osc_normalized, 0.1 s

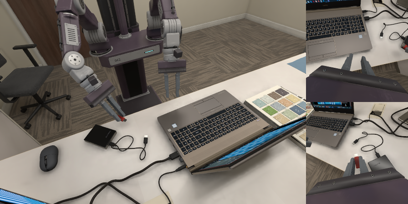R 594 -210 73, 49 35 -80, 55 -83 -3, 16. L 591 32 91, 40 -17 -90, -38 -92 0, 31. Camera 1038 -205 555, -67 22 -71, 38 92 -8

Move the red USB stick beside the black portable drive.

[0.045, -0.129, -0.009, -0.014, 0.025, -0.135, 1.00, 0.062, -0.102, -0.029, -0.025, -0.054, -0.020, 0.36]
